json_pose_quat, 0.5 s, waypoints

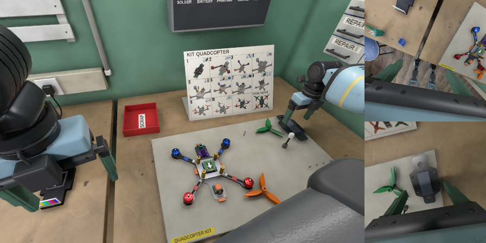R 446 -683 891, 0 0 -100, -19 -98 0, 92. L 360 68 1097, 0 0 -100, 0 -100 0, 110. Base. Head -25 43. Camera 163 -35 1369, 66 -31 -68, -42 -91 0
{"right": {"position": [0.446, -0.683, 0.891], "rotation": [0.001, 0.995, -0.096, 0.000], "gripper": 0.092}, "left": {"position": [0.360, 0.068, 1.097], "rotation": [0.000, 1.000, 0.001, 0.001], "gripper": 0.110}, "base": [0.000, 0.000, 0.000], "head": [-0.435, 0.752]}

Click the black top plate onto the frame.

{"right": {"position": [0.446, -0.684, 0.847], "rotation": [0.002, 0.996, -0.092, 0.000]}, "left": {"position": [0.359, 0.068, 1.097]}}
